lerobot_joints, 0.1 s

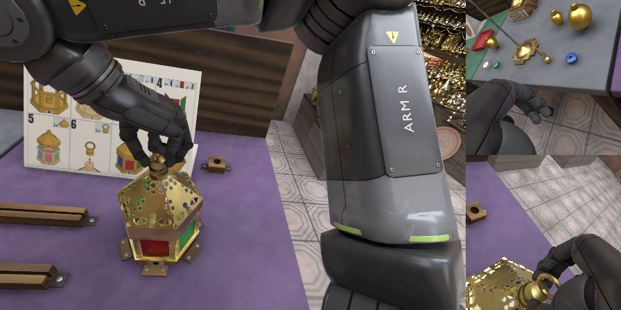R joints 153 25 -121 103 -52 114 -9, 411 -194 222, 0 0 -100, -36 -93 0, 19, tips 16 29 124, 24 63 125, 7 63 125, -10 41 56, -22 41 51. L joints 140 76 -102 112 86 -79 37, 495 362 203, 0 0 -100, -100 0 0, 48, tips 15 -15 125, 24 -78 126, 6 -78 125, -10 -41 66, -22 -39 59. Torso joints 152. Base. Head -46 30. Camera 164 -63 459, 48 -62 -62, -70 -70 15
{"right_j1.pos": 152.9, "right_j2.pos": 24.8, "right_j3.pos": -121.3, "right_j4.pos": 102.9, "right_j5.pos": -52.2, "right_j6.pos": 114.4, "right_j7.pos": -9.0, "right_grip.pos": 20, "right_thumb_x.pos": 15.7, "right_thumb_y.pos": 29.1, "right_thumb_z.pos": 124.0, "right_index_x.pos": 23.7, "right_index_y.pos": 63.1, "right_index_z.pos": 124.7, "right_middle_x.pos": 6.5, "right_middle_y.pos": 62.9, "right_middle_z.pos": 125.0, "right_ring_x.pos": -10.2, "right_ring_y.pos": 41.5, "right_ring_z.pos": 56.4, "right_little_x.pos": -21.7, "right_little_y.pos": 40.9, "right_little_z.pos": 51.4, "left_j1.pos": 139.9, "left_j2.pos": 75.5, "left_j3.pos": -102.5, "left_j4.pos": 111.7, "left_j5.pos": 85.5, "left_j6.pos": -79.1, "left_j7.pos": 36.8, "left_grip.pos": 50, "left_thumb_x.pos": 14.8, "left_thumb_y.pos": -15.4, "left_thumb_z.pos": 124.5, "left_index_x.pos": 23.9, "left_index_y.pos": -78.1, "left_index_z.pos": 125.5, "left_middle_x.pos": 6.2, "left_middle_y.pos": -78.1, "left_middle_z.pos": 125.4, "left_ring_x.pos": -9.8, "left_ring_y.pos": -40.6, "left_ring_z.pos": 65.9, "left_little_x.pos": -21.6, "left_little_y.pos": -38.8, "left_little_z.pos": 59.3, "t1.pos": 152.0, "forward.pos": 0.0, "left.pos": 0.0, "turn_left.pos": 0.0, "pan.pos": -45.9, "tilt.pos": 30.4}

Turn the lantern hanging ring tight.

{"right_j1.pos": 152.8, "right_j2.pos": 23.0, "right_j3.pos": -128.3, "right_j4.pos": 94.3, "right_j5.pos": -38.2, "right_j6.pos": 114.3, "right_j7.pos": 10.7, "right_grip.pos": 4, "right_thumb_x.pos": 17.0, "right_thumb_y.pos": 40.6, "right_thumb_z.pos": 120.7, "right_index_x.pos": 22.7, "right_index_y.pos": 57.5, "right_index_z.pos": 123.0, "right_middle_x.pos": 6.2, "right_middle_y.pos": 56.0, "right_middle_z.pos": 122.3, "right_ring_x.pos": -10.3, "right_ring_y.pos": 43.5, "right_ring_z.pos": 55.4, "right_little_x.pos": -21.4, "right_little_y.pos": 41.0, "right_little_z.pos": 51.2, "left_j1.pos": 140.0, "left_j2.pos": 75.6, "left_j3.pos": -102.4, "left_j4.pos": 111.8, "left_j5.pos": 85.6, "left_j6.pos": -79.2, "left_j7.pos": 36.8, "left_grip.pos": 50, "left_thumb_x.pos": 15.4, "left_thumb_y.pos": -16.0, "left_thumb_z.pos": 124.4, "left_index_x.pos": 23.8, "left_index_y.pos": -77.5, "left_index_z.pos": 125.5, "left_middle_x.pos": 6.2, "left_middle_y.pos": -77.6, "left_middle_z.pos": 125.4, "left_ring_x.pos": -9.8, "left_ring_y.pos": -40.6, "left_ring_z.pos": 65.5, "left_little_x.pos": -21.6, "left_little_y.pos": -39.1, "left_little_z.pos": 58.6, "t1.pos": 151.7, "forward.pos": 0.0, "left.pos": -0.1, "turn_left.pos": 0.0, "pan.pos": -45.8, "tilt.pos": 30.4}
